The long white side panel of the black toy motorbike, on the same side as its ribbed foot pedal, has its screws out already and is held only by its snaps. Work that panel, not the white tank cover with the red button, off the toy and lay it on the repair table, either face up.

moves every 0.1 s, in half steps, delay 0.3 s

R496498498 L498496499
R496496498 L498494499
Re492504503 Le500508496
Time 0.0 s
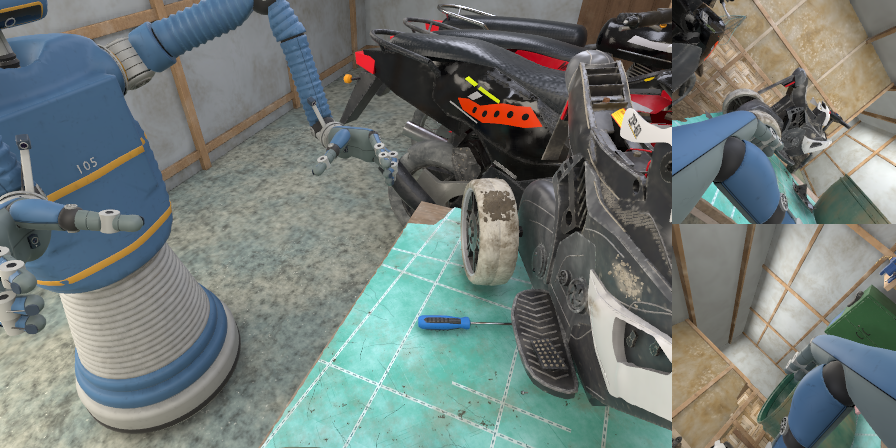C537 R407586354597507475477479405153t526483696i537667699m507668700r478668694e332492399 L500637489483509402402509518154t526517696i537333699m507332700r478331694e442543583

Re482506508 Le496510498
Re472510510 L496496500e494512500
Re467510512 Le491514501
Re464512513 Le491514501
Re466514514 L498496499e491516501
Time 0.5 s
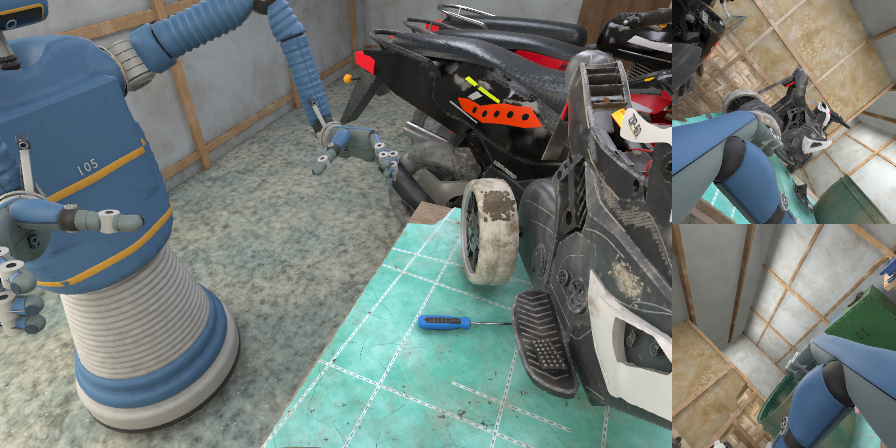C537 R407587354597507475477479405153t526483696i537667699m507668700r478668694e330492400 L500637489483509402402509518154t526517696i537333699m507332700r478331694e441544583

R497498501e472514510 Le494516500
Re482512508 Le497516497
hold
hold
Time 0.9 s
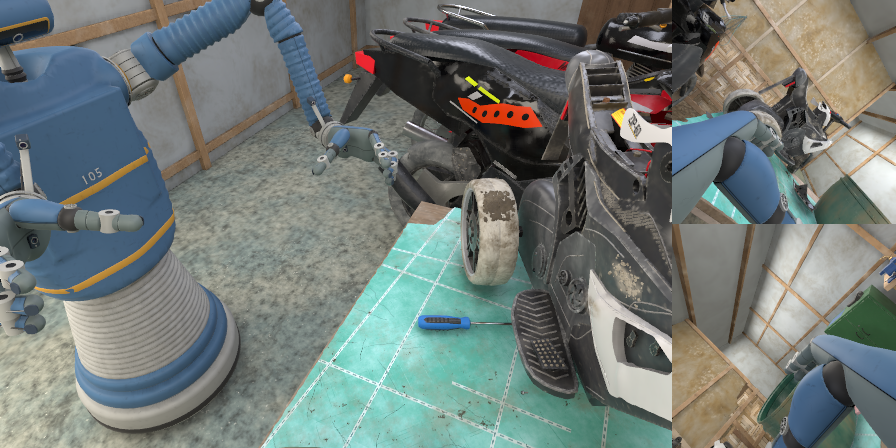C537 R407586354597507475477479405153t526483696i537667699m507668700r478668694e323494403 L499637489483509402402509518154t526517696i537333699m507332700r478331694e439545584

hold
hold
hold
hold
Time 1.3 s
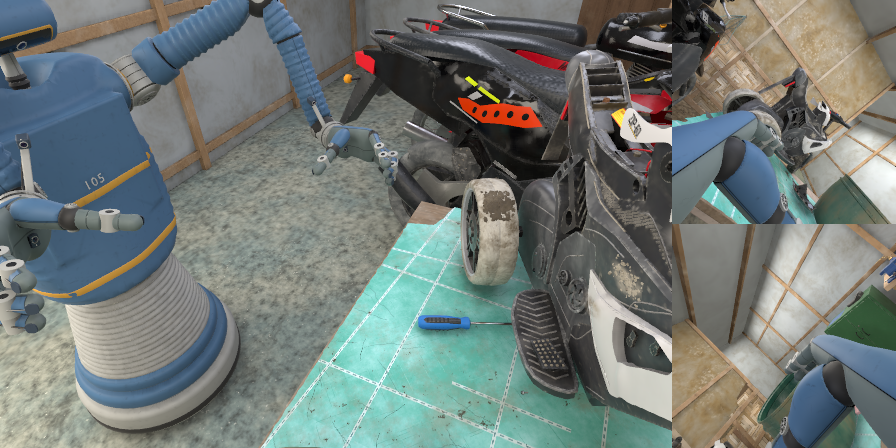C537 R407586355597507475477479405153t526483696i537667699m507668700r478668694e320494404 L500637489483509402402509518154t526517696i537333699m507332700r478331694e438545585

L511472489513496495500t500495502i500505501m500506500r500506500
L526448478528492490500t500489502i500512501m500512500r500512500
L537426468537488485500i500513501m500512500r500512500
L541428465541488485500t500488500i500511500m500512500r500512500
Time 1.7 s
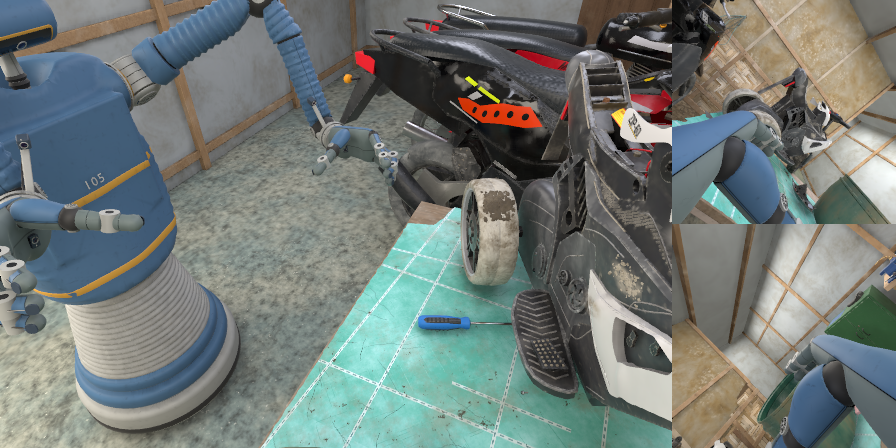C537 R407586355597507475477479405153t526483696i537667699m507668700r478668694e320495404 L500637489483509402402509518154t526517696i537333699m507333700r478332694e437544584

L546432463541488485500t500490500i500510500m500511500r500511500
R498498499 L551436460538488486500t500491500i500504500m500505500r500505500
L553438457538486486500t500496500i500503500m500504500r500504500
L554440453539486484500t500499500m500501500
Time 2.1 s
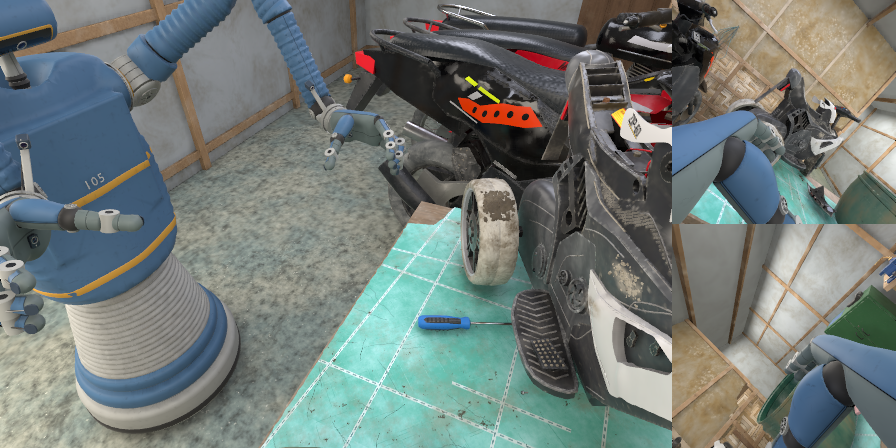C537 R407586354597507475477479405153t526483696i537667699m507668700r478668694e320495404 L506628485490529405402513514131t527505699i537348700m507346700r478346694e430528577

L555442451539486484500t500491501i500506501m500504500
L556446448539486484500t500498500i500501500m500501500
L558454448539486484500t500491500i500505500m500503500e457478374
L559456446539486484500t500502499i500499499m500501500
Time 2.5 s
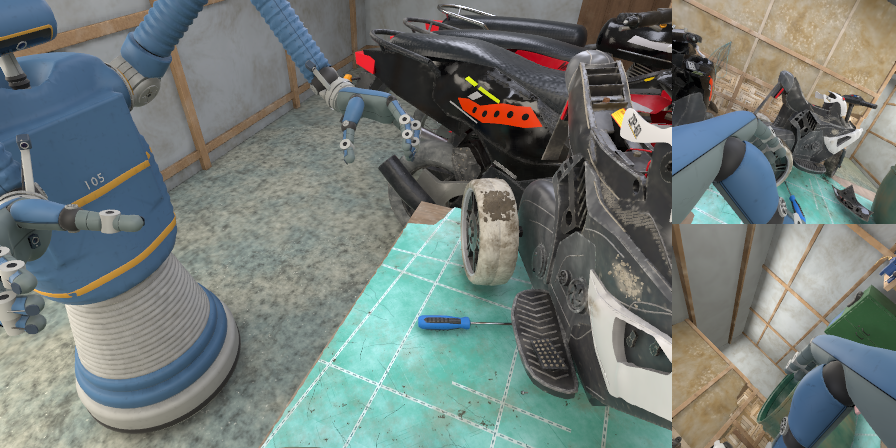C537 R407587354597507475477479405153t526483696i537667699m507668700r478668694e320495404 L517619478501552415402518510117t527496698i537354700m507353700r478353694e419513561

R498498499 L559462446537484483500t500505499i500497499m500499500
L560466445538484481500i500496500
L560474445538486481500
L560480445538486481500
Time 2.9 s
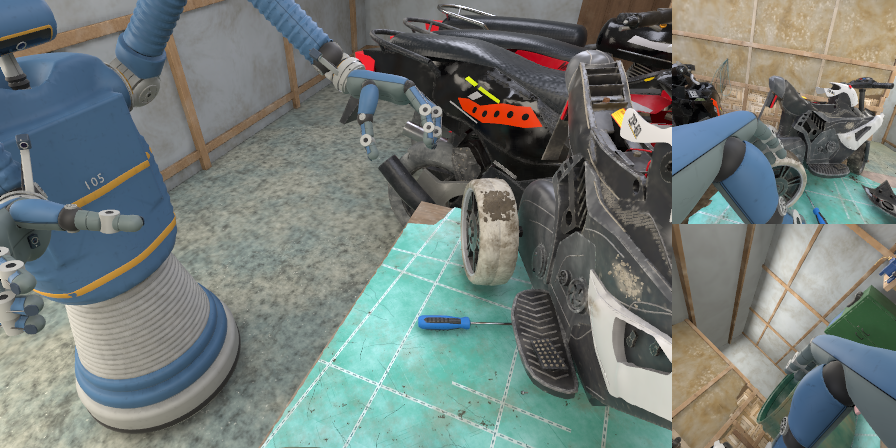C537 R407587354597507475477479405153t526483696i537667699m507668700r478668694e320495404 L531611468513573433404525509108t527491698i537358700m507356700r478354694e408506537

L558488448537486483500
L557492450537484483500
L557500452538486481500
L554508453536486480500
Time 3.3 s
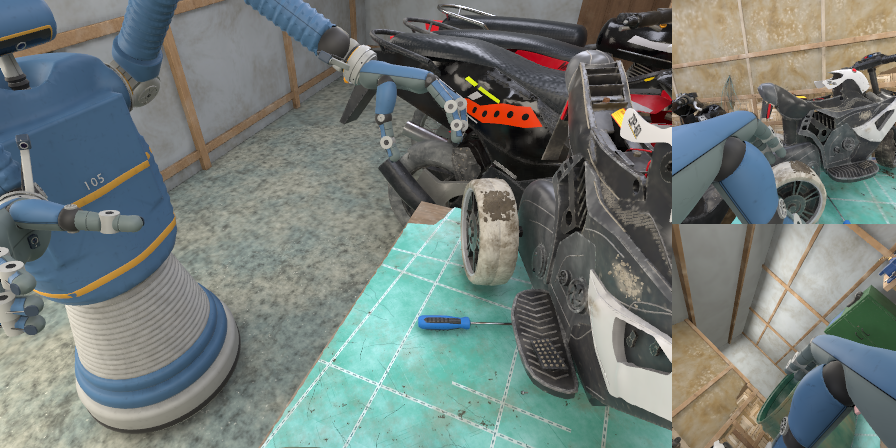C537 R407587354597507475477479405153t526483696i537667699m507668700r478668694e319495404 L544608459525586455406532508115t527496698i537354700m507355700r478354694e406510521

L553518457536488480500
L552528459535488482500e526598411
L555540466525492487500e543602438
L556552475511494489500e554602459
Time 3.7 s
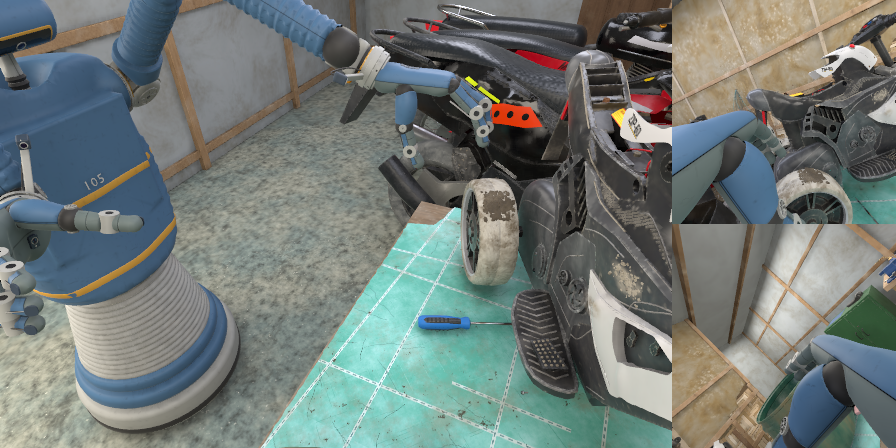C537 R407587354597507475477479405153t526483696i537667699m507668700r478668694e319494404 L555609452536591480408538509115t527496698i537354700m507355700r478354694e408520507

L549556486e550594473
L535550493e539578479
L520528498498502495500e524556484
L506508500
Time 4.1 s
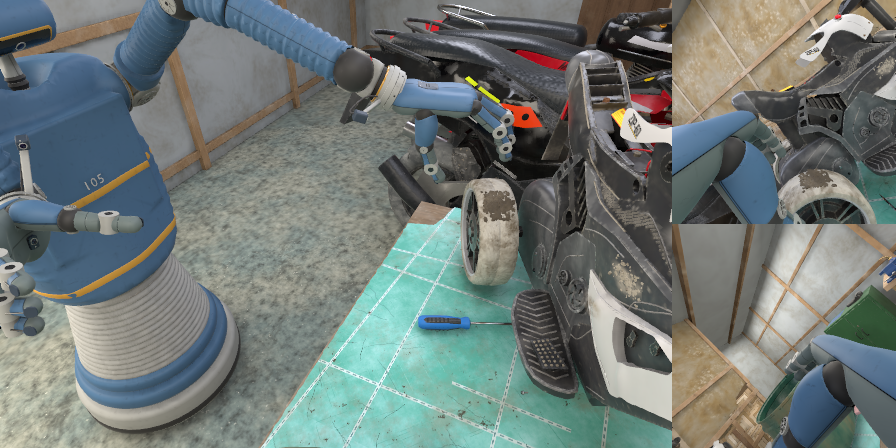C537 R407587354597507475477479405153t526483696i537667699m507668700r478668694e319494404 L566618446541591496410542510115t527496698i537354700m507355700r478354694e416534501

hold
hold
hold
L509518499
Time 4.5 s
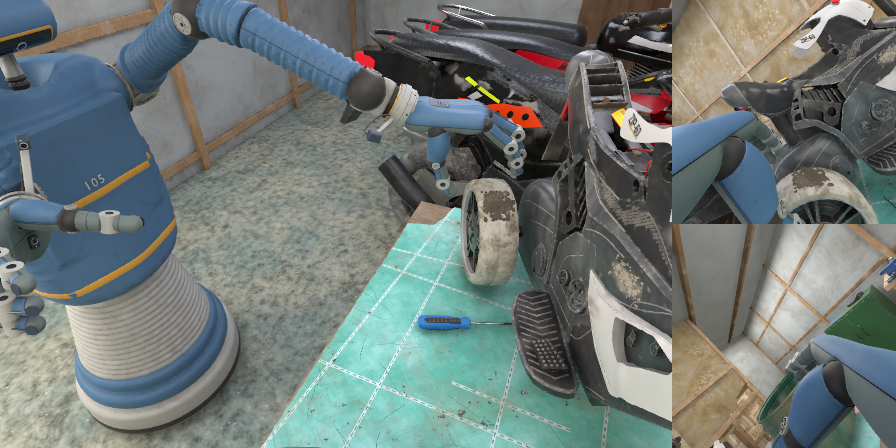C537 R407587354597507475477479405153t526483696i537667699m507668700r478668694e319494404 L570623446543590495410543511115t527496698i537354700m507355700r478354694e418539500

L518536499
L524556499
L528558501499500497500
L526554500
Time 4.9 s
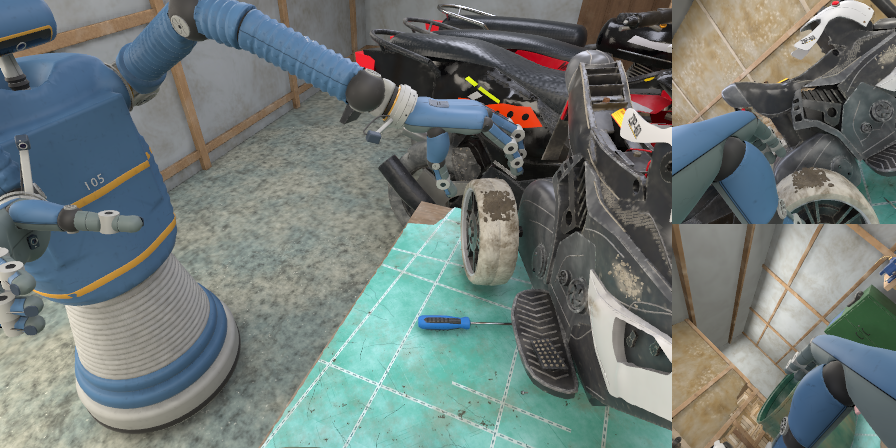C537 R407587354597507475477479405153t526483696i537667699m507668700r478668694e319494404 L570623445544590495411544511115t527496698i537354700m507355700r478354694e418540499

L524550499
L520542499
L514534502
L508518501
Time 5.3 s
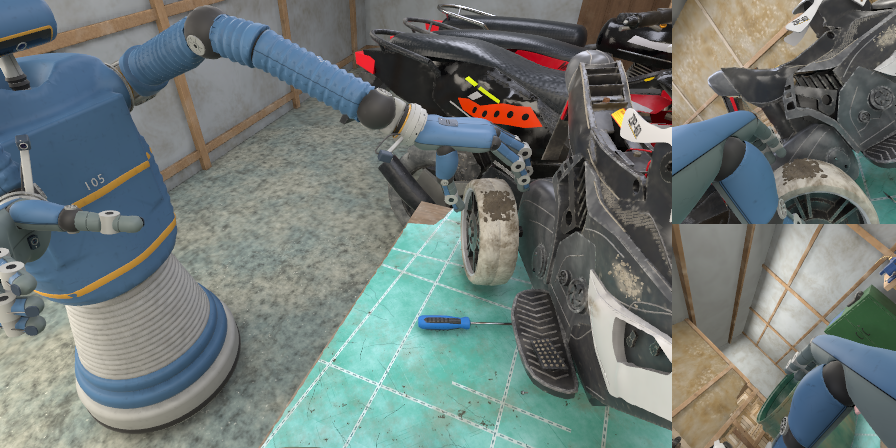C537 R407587354597507475477479405153t526483696i537667699m507668700r478668694e319494404 L576636445543590496411543511115t527496698i537354700m507355700r478354694e424553498

hold
hold
Lt500494500i500503500m500504500r500504500
Lt500487500i500511500m500512500r500512500
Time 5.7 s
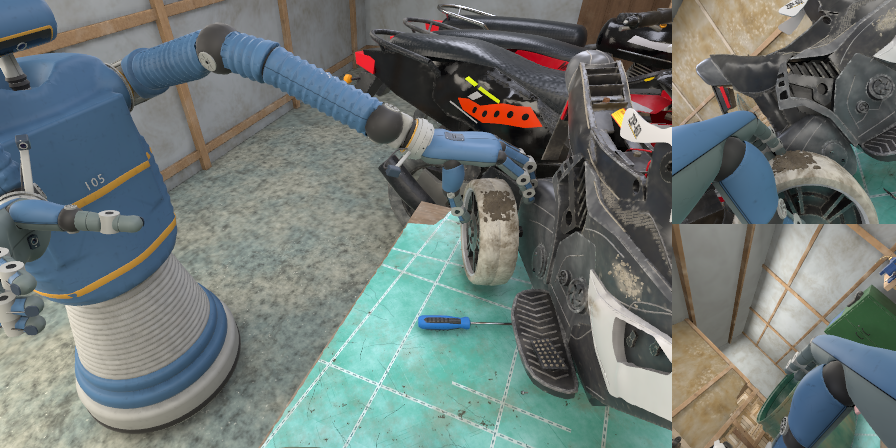C537 R407587354597507475477479405153t526483696i537667699m507668700r478668694e319494404 L579642445543590495411544511115t527496698i537354700m507355700r478354694e427559499

Lt500487500i500511500m500512500r500512500
Lt499488500i500511500m500512500r500512500
Lt500502500i500511500m500512500r500512500
Li500511500m500512500r500512500
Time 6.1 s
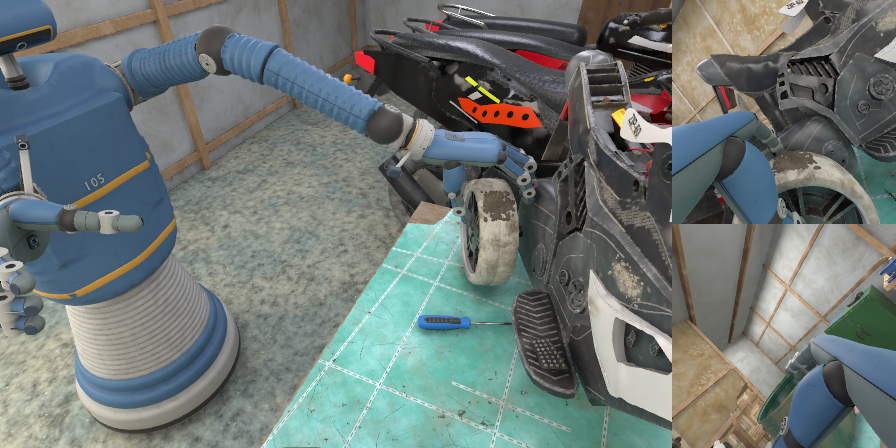C537 R407587354597507475477479405153t526483696i537667699m507668700r478668694e319494404 L580642445544590495411544511105t527490698i537359700m507360700r478359694e427559498

Li500512500m500510500r500510500
Li500506500m500505500r500505500
Lt500497500i500501500m500501500r500503500
Lt500486500i500505499m500502499r500504500
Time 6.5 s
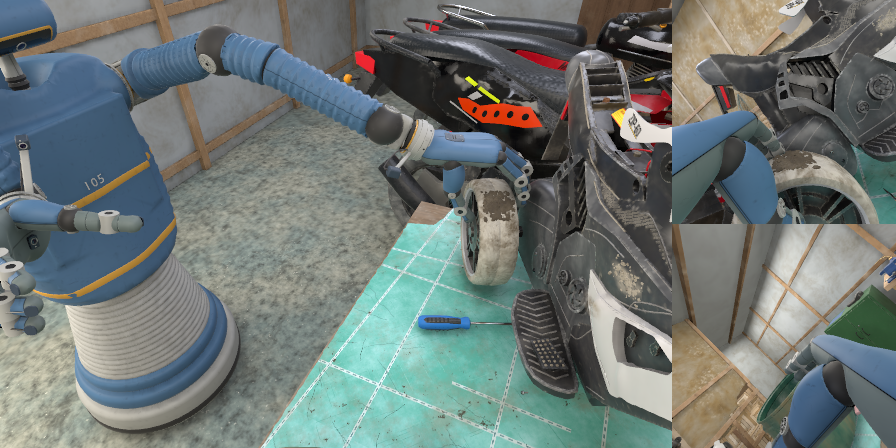C537 R407587354597507475477479405153t526483696i537667699m507668700r478668694e319494404 L579642445544590495411544511086t527488698i537376700m507378700r478377694e427559498

Lt501470498i500514497m500506498
Lt502457494i500521495m500510497r500506499
Lt503457494m500510498r500507499
Lt503455493i500523496m500513498
hold
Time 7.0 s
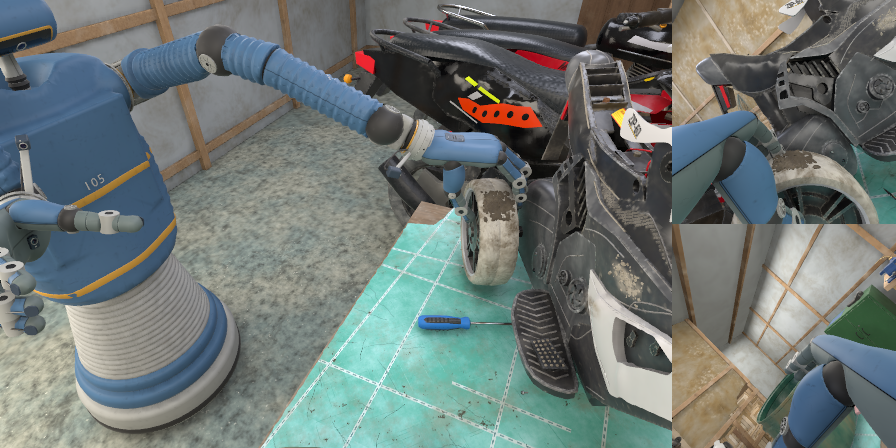C537 R407587354597507475477479405153t526483696i537667699m507668700r478668694e319494404 L579642445544590495411544511077t527485698i537382699m507382699r478381694e427559498

hold
Lr501507498
hold
L488498508
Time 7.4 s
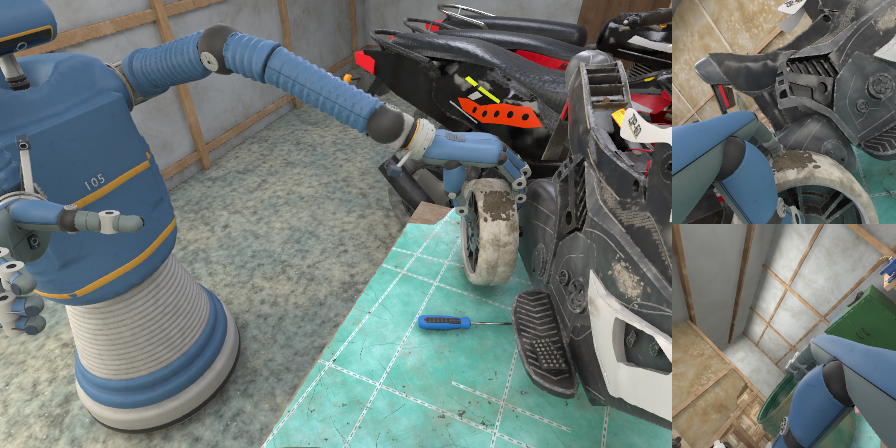C537 R407587354597507475477479405153t526483696i537667699m507668700r478668694e319494404 L579642445543590495410543511075t527484698i537383699m507384699r478382694e427559500

L475498524499496497500
L459498541500494496500
L448500557502492496500t501458493r500506499
L443500565503492497500
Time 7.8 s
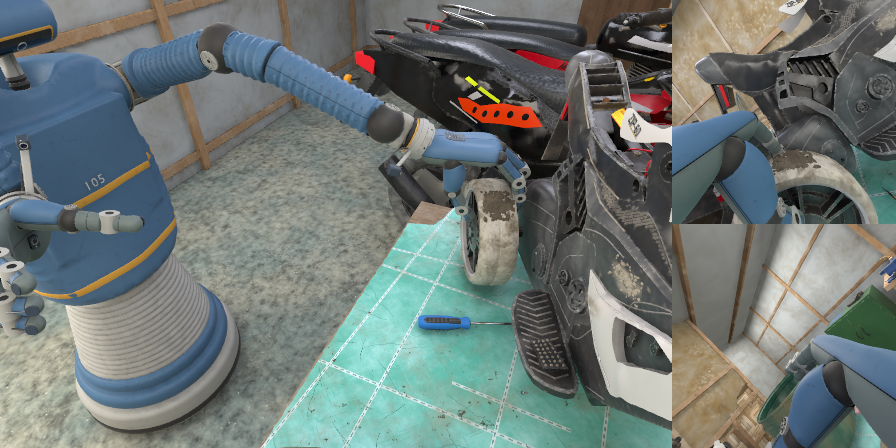C537 R407587354597507475477479405153t526483696i537667699m507668700r478668694e319494404 L579642445543590495410543511075t527483698i537382699m507384700r478382694e427558500

L443500570505490498500
L451500562506490496500t498460494i499522496
L464498546
L475498529509494495500t497461494m501511496
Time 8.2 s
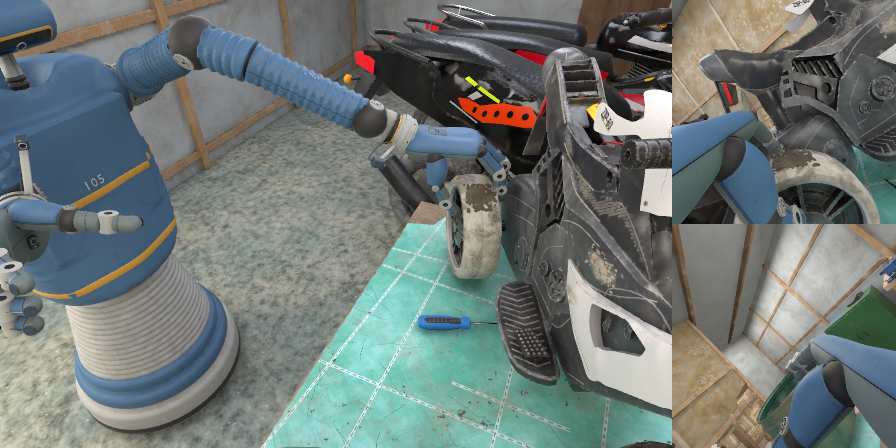C537 R407587354597507475477479405153t526483696i537667699m507668700r478668694e319494404 L569642455542590493410543507074t530483698i537382699m507384700r478383694e412551485

L482498523i500521496e489514485
L482498523507494494500e493506491
L480498527t496462494
L480498528e492510488
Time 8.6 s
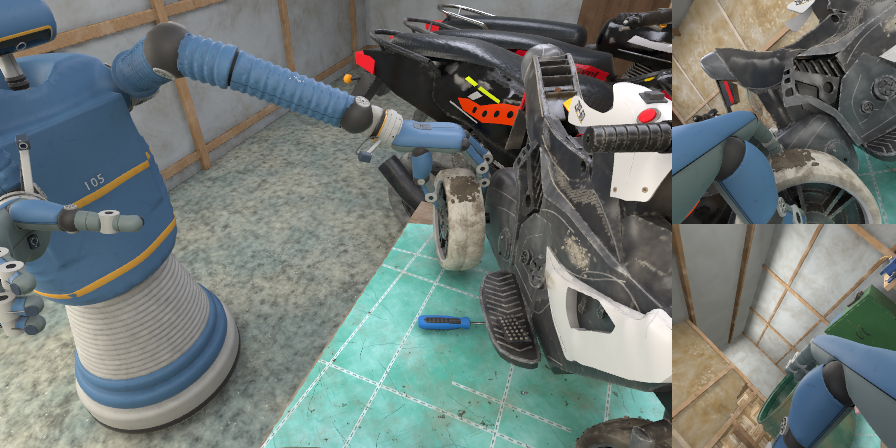C537 R407587354597507475477479405153t526483696i537667699m507668700r478668694e319495404 L564642462542590495410543505074t530483698i536382699m507383700r478382694e406552479

L477498536506496496500e490508487
L475498539506496496500t495461494r501507498e488504488
L472498542507496494500e486504486
L468496545507496494500e484502487
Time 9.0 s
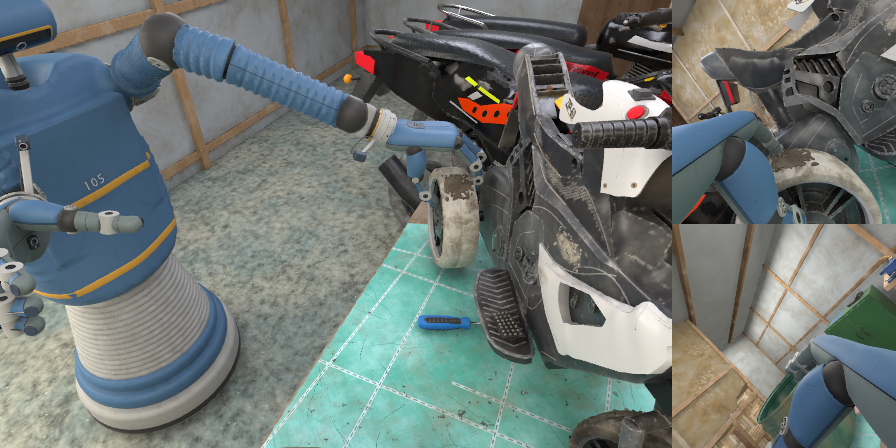C537 R407587354597507475477479405153t526483696i537667699m507668700r478668694e319494404 L560642465542591496409542503074t530483698i537382699m507383700r478382694e405547480

L461496553507494494500e482498486
L458498560507494494500e479494487
L459496557e480498485
L469498548t493461494e485508483
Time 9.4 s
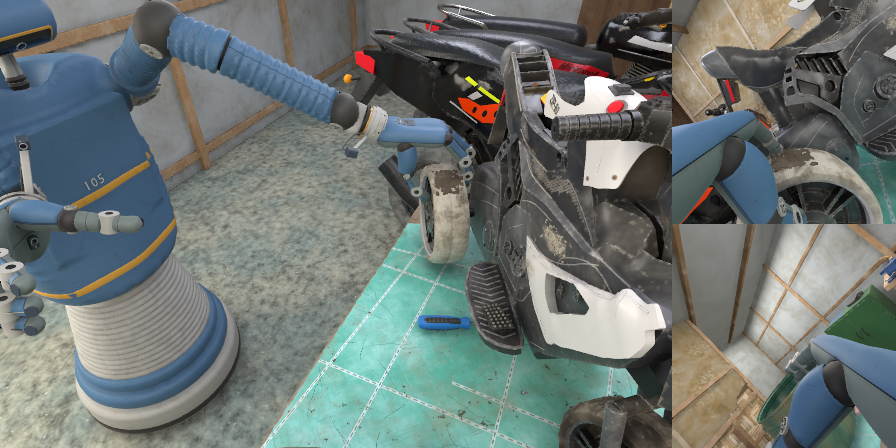C537 R407587354597507475477479405153t526483696i537667699m507668700r478668694e319495404 L555642471542591497409542500074t530483698i537382699m507383700r478382694e402541482

L483498532509498495500e489520478
Le493528475
hold
hold
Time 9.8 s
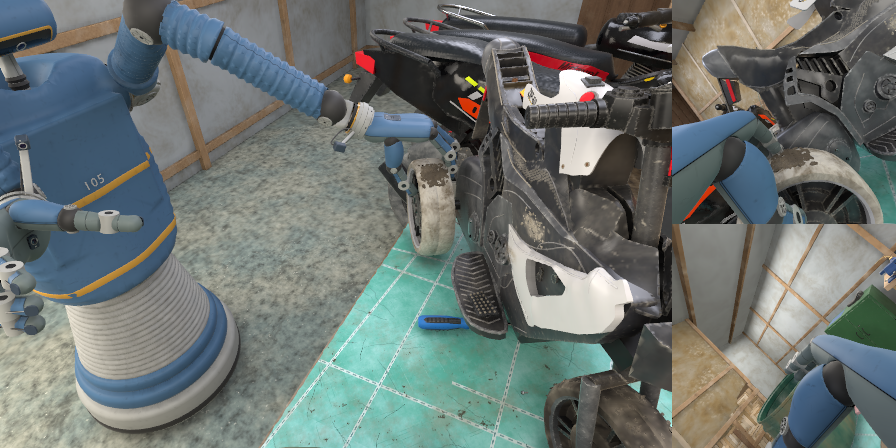C537 R407586354597507475477479405153t526483696i537667699m507668700r478668694e319494404 L549642479542591497409542498074t530483698i536382699m507383700r478382694e400535484

L497496501500500500500t492461494
hold
hold
hold
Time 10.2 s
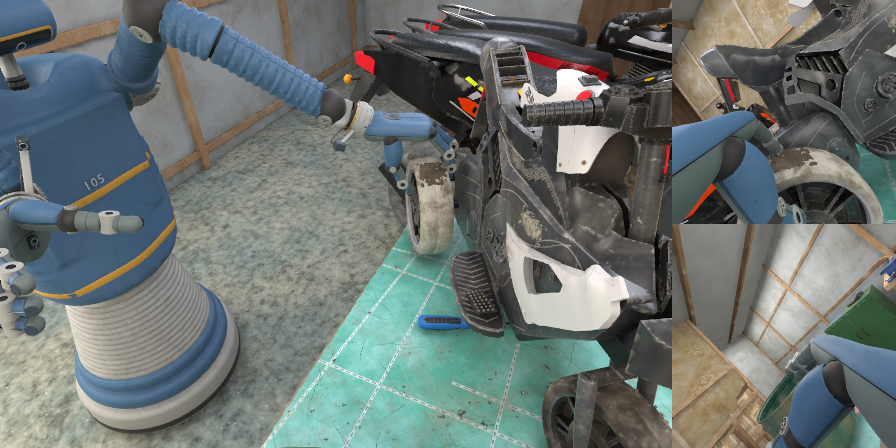C537 R407587354597507475477479405153t526483696i537667699m507668700r478668694e319495404 L549642479541591497409540498073t529482698i537383699m507383700r478382694e400535485

L497498503
Lt496479498i500511498m500507498r500504499
Lt500498500i500501500m500501500r500501500
Lt500501500i500499500m500499500r500499500
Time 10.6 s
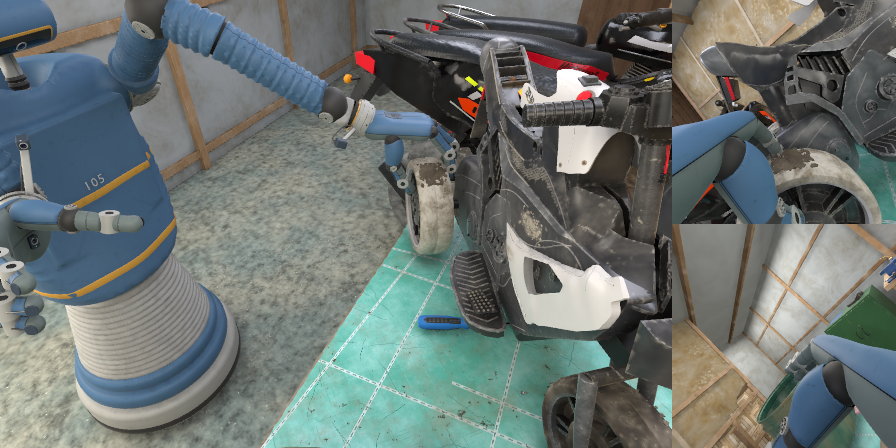C537 R407587354597507475477479405153t526483696i537667699m507668700r478668694e319495404 L549642479540592497408539497073t527483698i537383699m507384699r478382694e401534486

Lt500502500i500498500m500498500r500497500
Lt499503500i500497500m500497500r500496500
Lt499505500i500490500m500490500r500490500
Li500486500m500486500r500489500
Lt499500500i500490500m500490500
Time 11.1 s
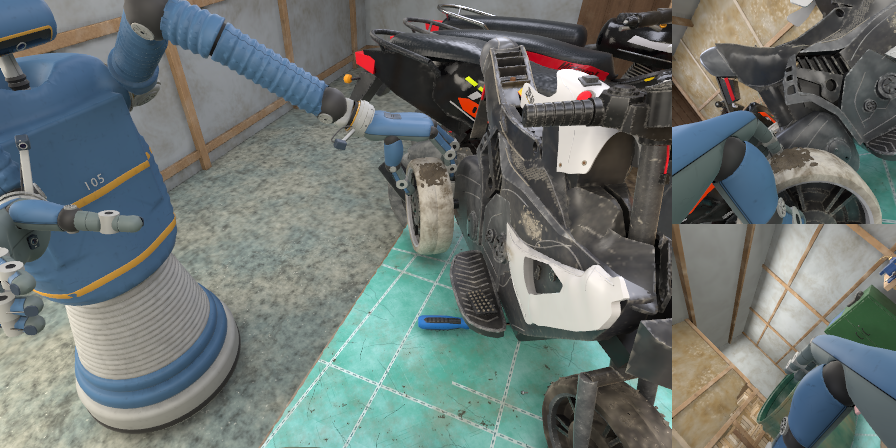C537 R407587354597507475477479405153t526483696i537667699m507668700r478668694e319495404 L549642479541591497409541498080t527485698i537380699m507381700r478379694e400535485

Lt500495500i500497500
Lt500494500
L492482503504500495500
L482452508506500492500t500497500
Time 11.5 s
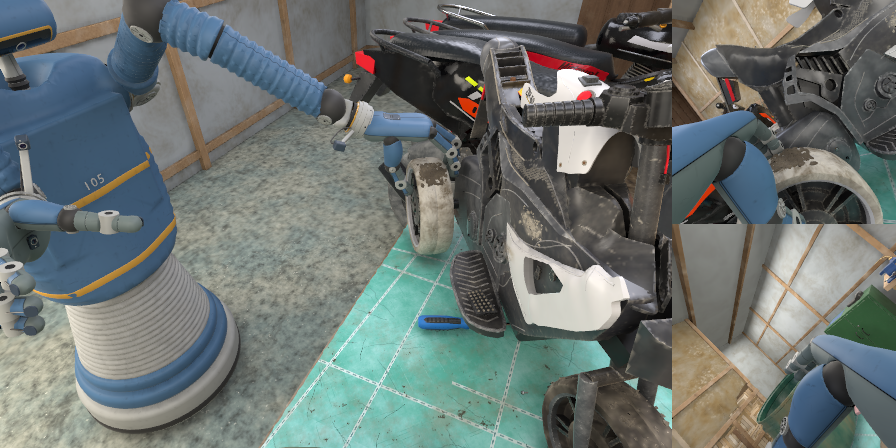C537 R407587354597507475477479405153t526483696i537667699m507668700r478668694e319495404 L549642479541591498409541498095t527488698i537367700m507368700r478368694e400535484

L470424500t499497500e464470494
L464414487e463450511
L460424471e467446521
L463446459501502503500e475460518
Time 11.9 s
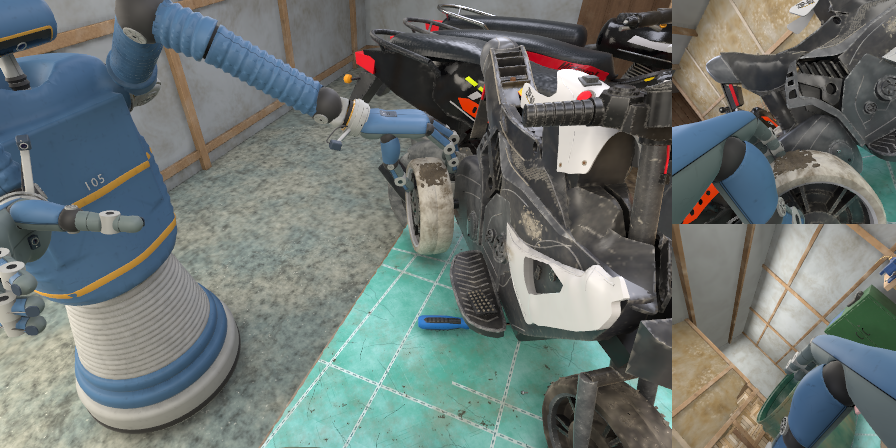C537 R407587354597507475477479405153t526483696i537667699m507668700r478668694e319495404 L547637480545589500411545499089t527483698i537368700m507368700r478368694e397535482

L467464454500502500500e484472513
L470476453499504497500e490482509
L469480450499504493500t500497500i500504500m500504500r500503500e494484510
L460488434499506487500t500489500i500512500m500512500r500512500e502480520
